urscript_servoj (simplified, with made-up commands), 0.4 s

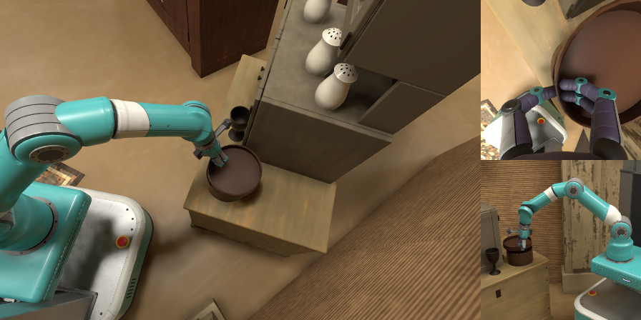R joints 56 43 80 -18 52 53, 339 -432 101, 8 -21 -97, -51 -85 15, 2, tips 0 -11 108, 10 5 109, -10 6 109. Torso joints 177. Camera 35 -471 823, 40 -5 -92, 16 -98 12
servoj([0.9744, 0.7418, 1.3967, -0.3146, 0.9073, 0.9289])
rq_move(251)
set_thumb([0.000, -0.011, 0.108])
set_index([0.010, 0.005, 0.109])
set_middle([-0.010, 0.006, 0.109])
set_torso([0.177])

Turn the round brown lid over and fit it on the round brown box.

servoj([0.9347, 0.7474, 1.4598, -0.3021, 0.8526, 1.0278])
rq_move(255)
set_thumb([0.000, 0.004, 0.097])
set_index([0.010, -0.005, 0.102])
set_middle([-0.010, -0.007, 0.100])
